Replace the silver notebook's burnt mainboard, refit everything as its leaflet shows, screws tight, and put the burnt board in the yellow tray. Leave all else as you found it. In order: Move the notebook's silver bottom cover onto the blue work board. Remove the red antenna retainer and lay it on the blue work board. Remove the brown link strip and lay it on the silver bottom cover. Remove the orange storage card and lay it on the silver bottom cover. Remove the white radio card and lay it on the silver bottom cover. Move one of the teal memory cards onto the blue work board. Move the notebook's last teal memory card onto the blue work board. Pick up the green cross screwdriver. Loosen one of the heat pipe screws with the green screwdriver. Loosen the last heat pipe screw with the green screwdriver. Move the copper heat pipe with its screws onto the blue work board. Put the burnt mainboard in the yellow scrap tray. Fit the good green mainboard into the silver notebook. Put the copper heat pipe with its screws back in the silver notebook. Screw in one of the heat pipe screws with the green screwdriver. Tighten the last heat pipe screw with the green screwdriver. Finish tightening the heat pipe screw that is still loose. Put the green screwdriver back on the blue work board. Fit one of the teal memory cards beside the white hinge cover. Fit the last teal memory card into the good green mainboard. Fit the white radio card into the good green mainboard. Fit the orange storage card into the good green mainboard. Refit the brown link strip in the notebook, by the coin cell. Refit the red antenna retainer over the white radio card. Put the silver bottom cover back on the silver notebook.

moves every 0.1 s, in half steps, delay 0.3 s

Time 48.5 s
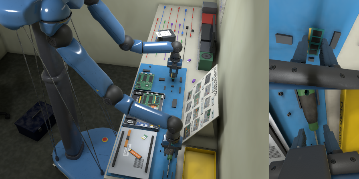C542 R543804457500600500598500480042e472729489 L563808620500600500598500480029e484739620

hold
hold
L500500500500500500514
L500500500500500500504
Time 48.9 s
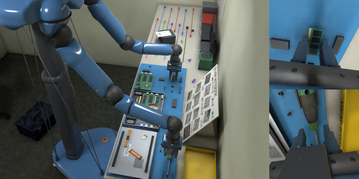C542 R543804457500600500598500480042e472729489 L563812620500600500598500480029e485739620

L500484500
L500456500
L491448485500500500507
L475466458
L460486434
L451492414
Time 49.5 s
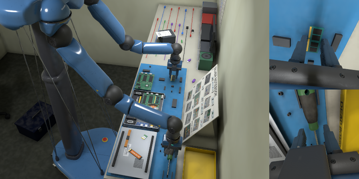C542 R543804457500600500598500480042e472729489 L564806620500600500598500480033e483740620

L446494405
L447494404
L446496405
L446500405
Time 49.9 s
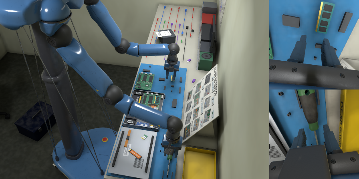C542 R543804457500600500598500480042e472729489 L555803604500600501598500480036e474744614

L446502405
L446502405
L453504415
L460508429
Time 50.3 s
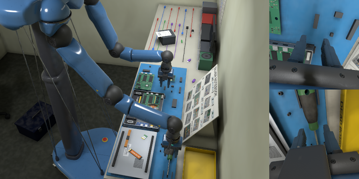C542 R543804457500600500598500480042e472729489 L543802583500600501598500480036e467747609

L473508453
L489504480
hold
hold
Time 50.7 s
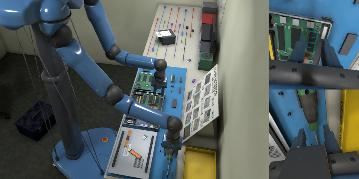C542 R543804457500600500598500480042e472729489 L533803566500600501598500480036e463747605

hold
hold
L500516500
L500532500
